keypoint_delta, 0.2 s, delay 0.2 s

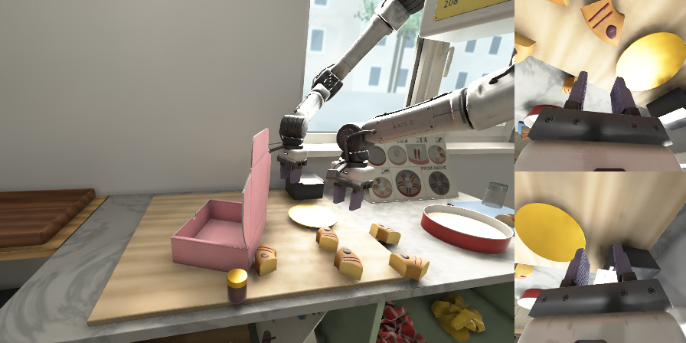R 122 257 779, 0 100 0, -55 0 83, 40. L 250 257 586, 0 100 0, -56 0 83, 40. Base. Camera 378, 1 29 96, 100 -3 0

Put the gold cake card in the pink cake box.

R501522499501499500499499499 L502521502499501501499501501
